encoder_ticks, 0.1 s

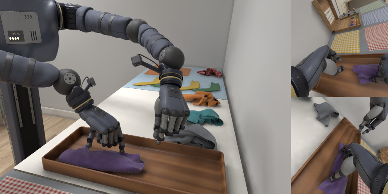R joints 81 11 -107 81 51 -44 57, 577 71 38, 0 0 -100, 83 56 0, 64, tips 15 -10 123, 15 95 126, 6 44 74, -10 40 66, -21 39 60. L joints 82 27 -94 52 112 -40 -13, 725 134 118, -6 -25 -97, -86 50 -8, 6, tips 15 -32 124, 16 -62 125, 6 -44 75, -10 -40 66, -22 -39 60. Torso joints 658. Base. Camera 1056 -220 401, -69 64 -34, 67 74 4
2968,2177,830,2971,2634,1545,2691,64,15,-10,123,15,95,126,6,44,74,-10,40,66,-21,39,60,2980,2358,974,2642,3318,1592,1905,6,15,-32,124,16,-62,125,6,-44,75,-10,-40,66,-22,-39,60,658,0,0,2048

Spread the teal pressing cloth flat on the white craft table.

2980,2181,838,2984,2647,1532,2686,65,15,-9,124,15,101,125,6,44,75,-10,40,66,-22,39,60,2980,2357,974,2641,3318,1592,1905,6,15,-32,124,16,-62,125,6,-43,74,-10,-40,66,-21,-39,60,658,0,0,2048
